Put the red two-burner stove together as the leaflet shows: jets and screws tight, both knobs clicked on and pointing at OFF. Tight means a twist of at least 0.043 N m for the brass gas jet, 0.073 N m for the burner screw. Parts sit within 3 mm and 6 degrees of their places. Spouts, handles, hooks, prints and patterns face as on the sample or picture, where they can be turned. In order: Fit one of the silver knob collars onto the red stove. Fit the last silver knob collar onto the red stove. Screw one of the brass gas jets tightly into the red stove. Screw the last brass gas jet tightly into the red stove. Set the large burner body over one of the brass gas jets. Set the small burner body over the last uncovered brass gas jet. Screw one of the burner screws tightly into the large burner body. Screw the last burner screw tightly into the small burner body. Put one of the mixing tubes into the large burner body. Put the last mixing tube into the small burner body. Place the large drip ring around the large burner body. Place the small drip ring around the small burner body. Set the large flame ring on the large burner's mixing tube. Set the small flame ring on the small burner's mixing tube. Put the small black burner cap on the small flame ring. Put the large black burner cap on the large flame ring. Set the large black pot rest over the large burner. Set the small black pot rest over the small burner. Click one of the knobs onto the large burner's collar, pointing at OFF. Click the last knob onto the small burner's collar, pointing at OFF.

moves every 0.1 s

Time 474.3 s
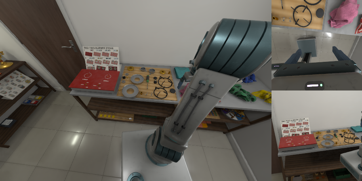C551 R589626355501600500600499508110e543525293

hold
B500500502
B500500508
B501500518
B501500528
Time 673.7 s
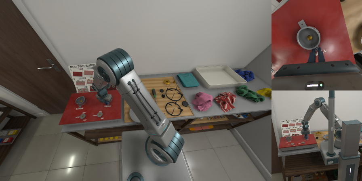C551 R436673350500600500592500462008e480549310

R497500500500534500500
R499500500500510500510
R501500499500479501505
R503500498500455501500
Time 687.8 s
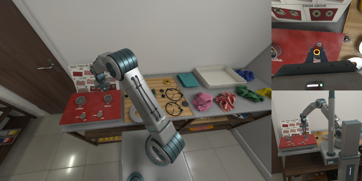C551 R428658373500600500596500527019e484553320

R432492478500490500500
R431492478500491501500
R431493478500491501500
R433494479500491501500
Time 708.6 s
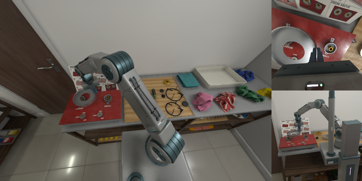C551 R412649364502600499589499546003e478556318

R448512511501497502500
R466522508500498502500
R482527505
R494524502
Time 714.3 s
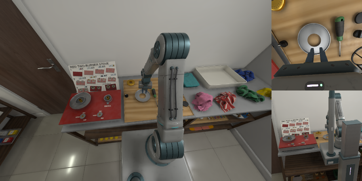C551 R520670378500600500600500493019e528541325

R540511504500506500500
R528514503500504499500
R515514502
R506512501
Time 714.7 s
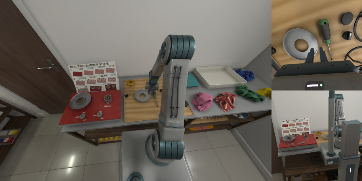C551 R532674379500600500599500487019e534544329

R501510500500500500500
R500509500
R499506501
hold
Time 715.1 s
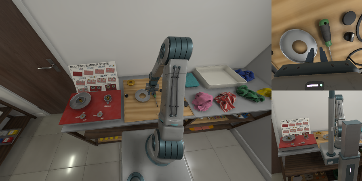C551 R533679380500600500599500487019e534546331

hold
hold
hold
R501506499
R501513499500501500500
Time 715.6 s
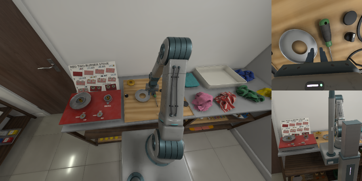C551 R533680380500600500599500487019e534546332

R501515500
R500512501
R500510500
R500509500
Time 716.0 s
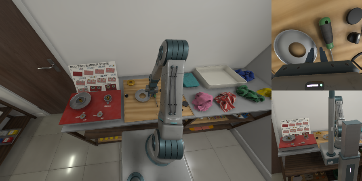C551 R533685380500600500599500486019e534550335

R500506500
hold
hold
R500500500500500500481
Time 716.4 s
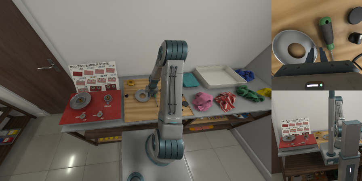C551 R533686380500600500599500486019e534551336

R500500500
hold
hold
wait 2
R495483499500499500500
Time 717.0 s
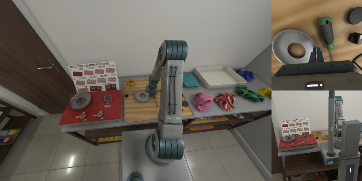C551 R533686380500600500599500486003e534551336

R488467499500498500500
R473460497500495501500
R461465495500492501500
R451472494500490500500
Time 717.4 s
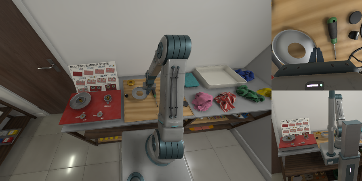C551 R524673379500600500600500493003e529542327

R447477493500489500500
R445480493500489500500
R445481494500489501500
R445480494500489501500
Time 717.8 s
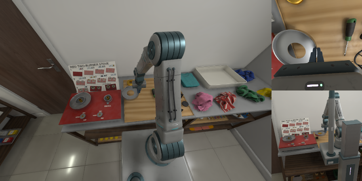C551 R502664376500600500600500508003e520539321

R445481494499489501500
R445481494499489500500
R446481494500489500500
R445480493500489501500
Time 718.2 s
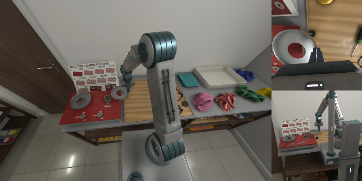C551 R482657374500600500598500522003e512538317

R446481493500489501500
R448490494500489501500
R452501495500490500500
R466516496500493500500
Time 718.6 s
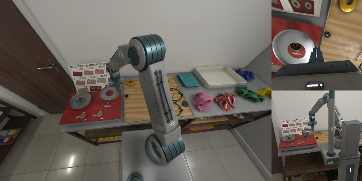C551 R458652371500600500592500538003e503540318

R481524498500496501500
R493524499
R498517500
R500512500
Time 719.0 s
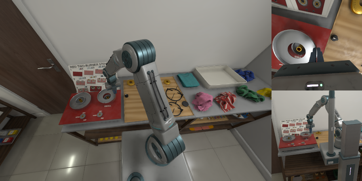C551 R452661371500600500591500542003e499545322

R501509500
hold
hold
R500499500
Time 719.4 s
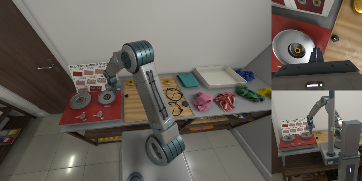C551 R452664371500600500591500542003e498546323

hold
R500500500
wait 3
R500500500
R501502500
R501504500
R501505500
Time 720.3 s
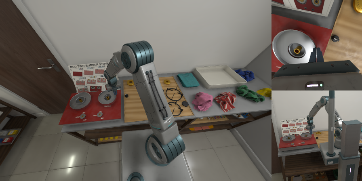C551 R453665371500600500591500542003e498547323

R500505500
R500504499
R500504499
R500504500
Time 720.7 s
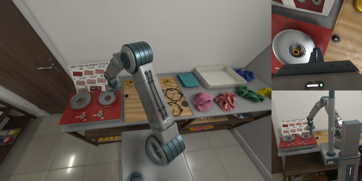C551 R453667371500600500591500542003e497548324

R500505500
R500505500
R500505500
R500504500
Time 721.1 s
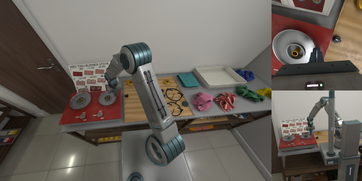C551 R453669371500600500591500542003e497549325

R500503500
hold
hold
R500501500500500500513
hold
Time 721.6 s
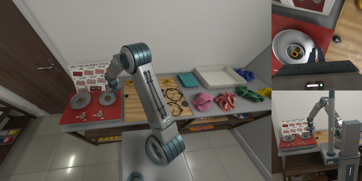C551 R453670371500600500591500542009e496549325

hold
hold
R501500500
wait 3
R500484500
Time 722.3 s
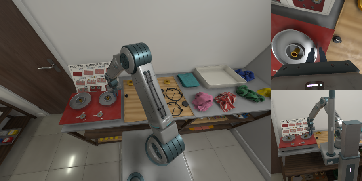C551 R453670371500600500591500542016e496549325

R502470503500500500540
R512471516500502500540
R523485531499505500540
R530499542499506500540
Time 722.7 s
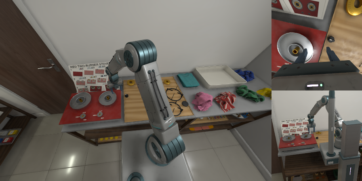C551 R457660377500600500592500539068e501546324

R533507545500506500537
R533510545500507500500
R532511546500507500500
R530511547500507500500
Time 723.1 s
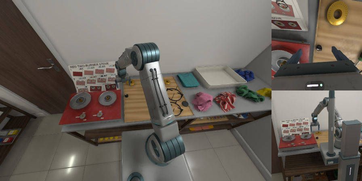C551 R471664395500600499595501530105e506553334

R529511547501507500500
R527511549501507500500
R523511549500507500500
R515514548500506500500
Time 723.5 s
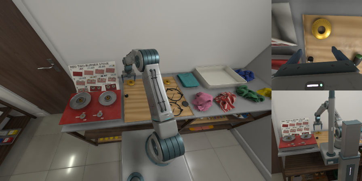C551 R481667412500600500598500522105e510565344

R508518544501505500500
R503523531501504500500
R501525518
R500521507
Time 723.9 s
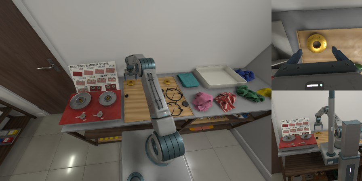C551 R484676428500600499599500515105e510581353

R499515502
R499510500
R500509500
hold
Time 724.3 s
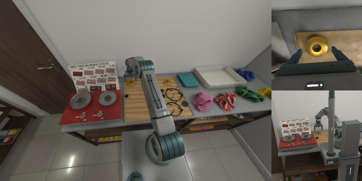C551 R484682429500600500599500515105e509584354

R500502500
hold
hold
hold
R500504499500501500500
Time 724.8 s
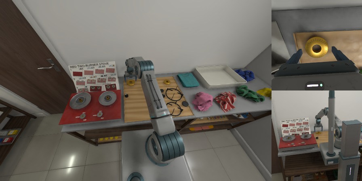C551 R484683429500600500599500515105e509585354

R500508499
R500511499
R500510500
R500510500
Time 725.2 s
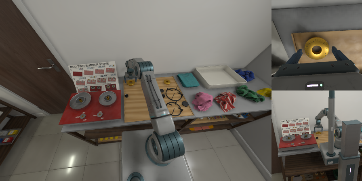C551 R484686429500600500599500514105e509586355

R500508500
R500505500
hold
hold
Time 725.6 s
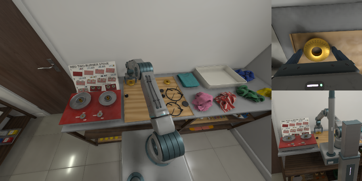C551 R484689429500600500599500514105e509588355

R500500500500500500460
R500500500500500500460
R500500500500500500460
R500500500500500500490
R500500500500500500490
R500500500500500500490
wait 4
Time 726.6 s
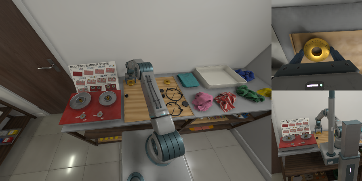C551 R484689429500600500599500514089e509588355

R501482499
R501464496
R505449486500499500500
R507451473500498500500
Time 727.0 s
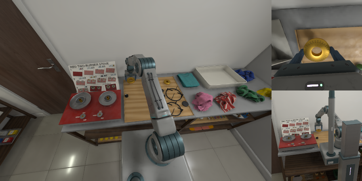C551 R485675425500600500599500515089e510579352

R504462456500496500500
R494476443500495500500
R473486442499494500500
R454489450499494499500e483476476
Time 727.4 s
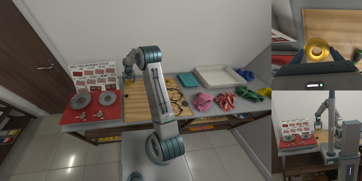C551 R481666407499600500598501521089e510558339

R441490460499494499500e476488482
R437490465500494500500e472494484
R435490468500494500500
R434491470500494500500
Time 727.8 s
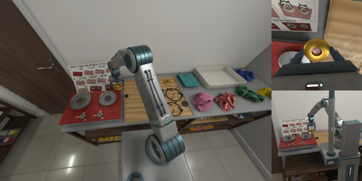C551 R453661390500600500595500530089e499554332

R434491471500495500500
R435491471500495501500
R435490470500495501500
R434490470500494500500
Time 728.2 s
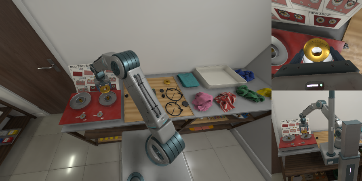C551 R426658378500600500593500537089e486557327

R434491471500494500500
R434491471500495500500
R435490471500495501500
R435491471500495501500
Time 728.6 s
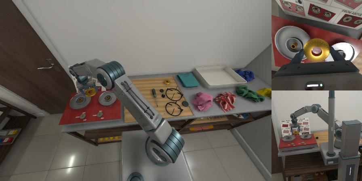C551 R399654366500600500590500544089e471566322

R440494474500495500500
R448499477500496500500
R462509484500497501500
R477517490500498501500
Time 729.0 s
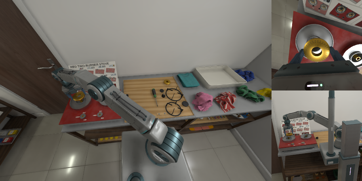C551 R380656358500600500587500549089e457582317

R490519496
R496515499
R500511500
R501508501
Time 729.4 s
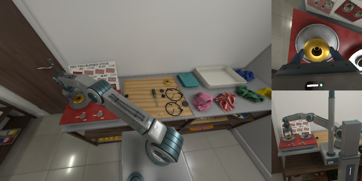C551 R378663357500600500587500549089e454588316

R501505501
hold
hold
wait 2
R500500499
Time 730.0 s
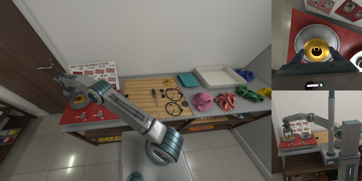C551 R378664357500600500587500549089e454589317

R500502499
R500504499501500500500
R501505499
R501505499
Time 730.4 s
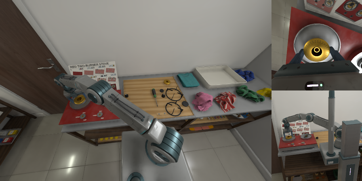C551 R378666357500600501587500549089e454589316

R500505500
R500504500
hold
R500499500
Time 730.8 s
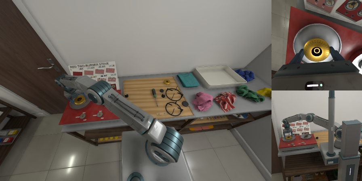C551 R378667357500600501587500549089e454589316

hold
R501499500
R501499500
hold
hold
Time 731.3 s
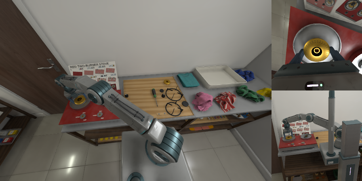C551 R378667357500600501587500549089e454589316

R500500500500500500519
hold
hold
hold
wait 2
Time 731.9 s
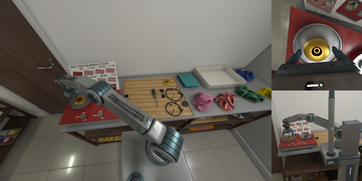C551 R378667357500600501587500549108e454590316

R501483500
R505468501500500500481
R524467508500503500500
R547482516500505500500
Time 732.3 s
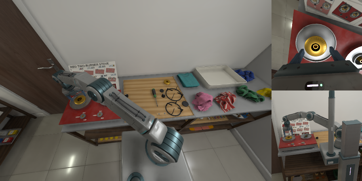C551 R379659357500600501587500549089e457582317

R562495523500507500500
R567502524500508500500
R568507523499508500500
R569507524499508500500
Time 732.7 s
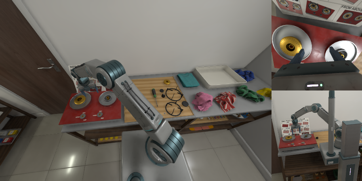C551 R407658367499600501592500538089e474563321

R569506524500508499500
R568506524500508499500
R567507523500508500500
R568507525500508500500
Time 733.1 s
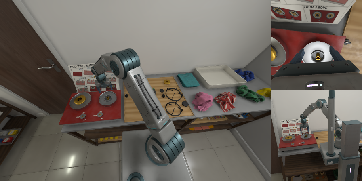C551 R435660377500600500596500528089e488554324

R569506524500508499500
R568506524500508499500
R567506524500508500500
R568507525500508500500
